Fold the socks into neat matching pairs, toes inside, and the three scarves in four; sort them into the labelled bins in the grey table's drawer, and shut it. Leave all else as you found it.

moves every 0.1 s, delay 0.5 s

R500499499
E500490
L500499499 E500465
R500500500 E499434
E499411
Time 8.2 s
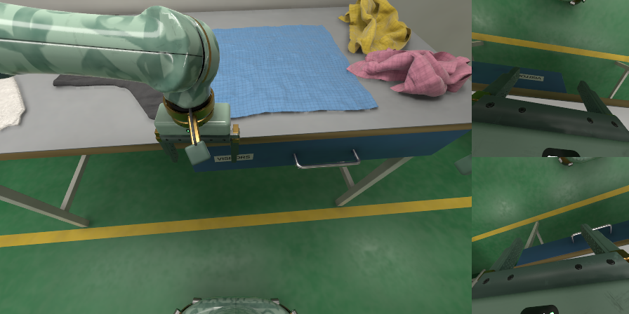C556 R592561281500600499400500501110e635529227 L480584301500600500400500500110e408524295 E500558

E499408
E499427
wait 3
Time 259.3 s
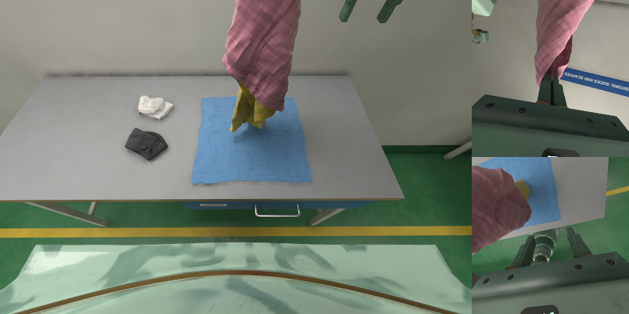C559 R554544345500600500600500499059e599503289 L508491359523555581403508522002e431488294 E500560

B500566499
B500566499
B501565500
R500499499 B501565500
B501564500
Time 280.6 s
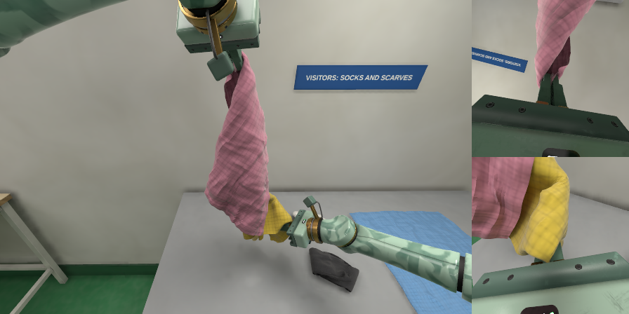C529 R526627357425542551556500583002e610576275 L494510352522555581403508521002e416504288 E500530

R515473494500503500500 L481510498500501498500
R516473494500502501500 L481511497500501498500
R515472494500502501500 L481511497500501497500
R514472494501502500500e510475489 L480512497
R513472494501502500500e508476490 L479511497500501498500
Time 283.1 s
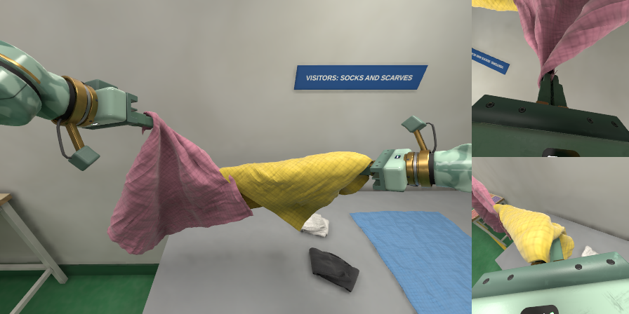C529 R557566346436543564570500571002e631538249 L450537347535550579406521528002e372533268 E500530

hold
hold
hold
hold
hold
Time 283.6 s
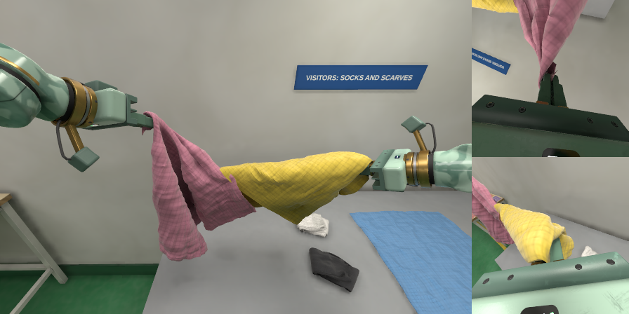C529 R557566346436543564570500571002e631538249 L450537347536549579407521529002e372534268 E500530

hold
hold
hold
hold
hold
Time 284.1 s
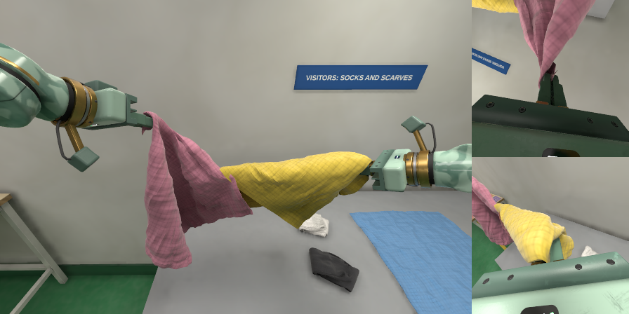C529 R557566346436543564570500571002e631538249 L450537347536549579407521529002e372534268 E500530

hold
hold
hold
hold
hold
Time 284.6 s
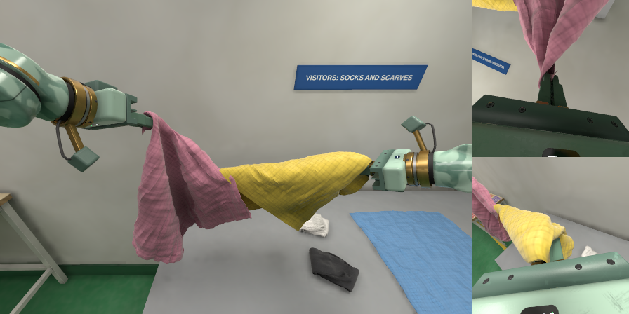C529 R557566346436543564570500571002e631538249 L450537347536549579407521529002e372534268 E500530

hold
hold
hold
hold
hold
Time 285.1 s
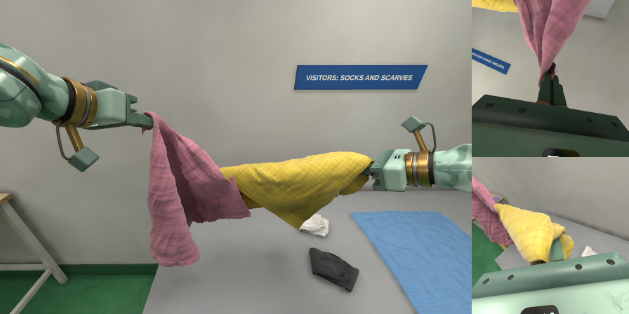C529 R557566346436543564570500571002e631538249 L450537347536549579407521529002e372534268 E500530

hold
hold
hold
hold
hold
